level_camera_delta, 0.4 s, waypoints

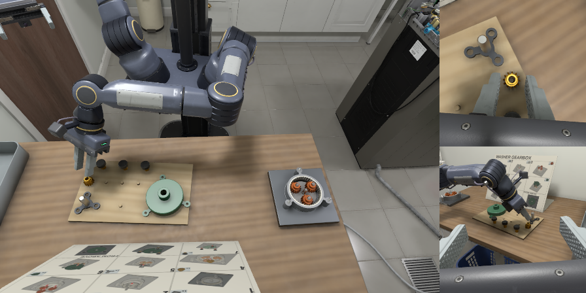R -522 412 669, 58 12 -81, -81 -4 -59, 110. L -342 607 334, -28 84 -47, -86 0 51, 29. Base. Camera 1543, 4 82 57, 100 -5 0

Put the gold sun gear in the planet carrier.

R500500500500500500500 L494528490500500500500 B500500500
